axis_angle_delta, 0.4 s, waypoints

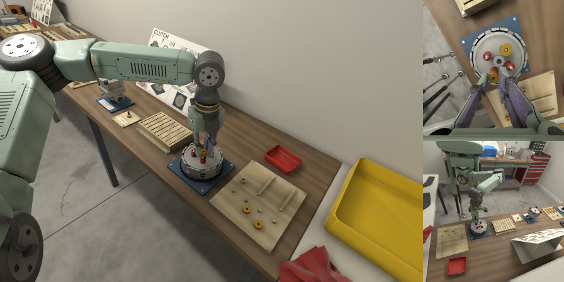R 675 90 115, 0 0 -100, 97 -23 0, 20. Base. Camera 378 -246 547, 52 54 -66, 76 -64 8

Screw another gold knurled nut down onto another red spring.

position: 0.0 0.0 -0.8; gripper: 1.3
base: 0.0 0.0 0.0
